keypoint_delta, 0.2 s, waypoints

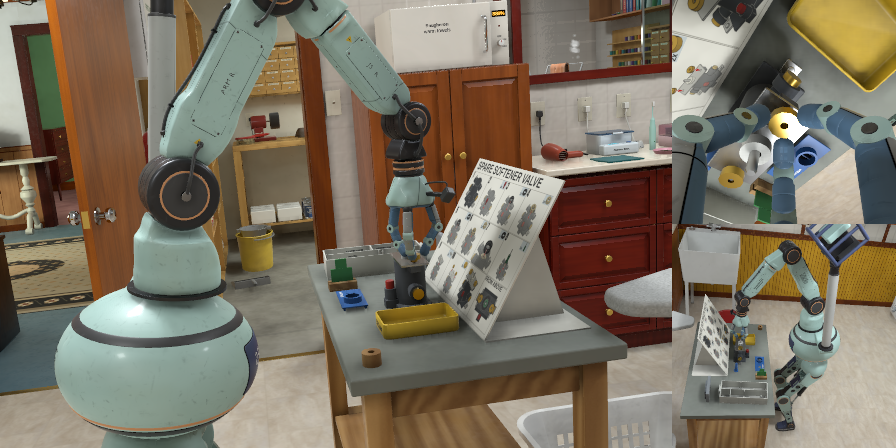R 124 325 1316, -1 100 0, -97 -1 -26, 25, tips 0 -21 146, 18 10 146, -18 10 147. Base. Camera 449, -2 19 98, 100 9 0

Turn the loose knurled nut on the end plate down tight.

R500499500484501495515501503t500509497i491495496m511494495 B500499500
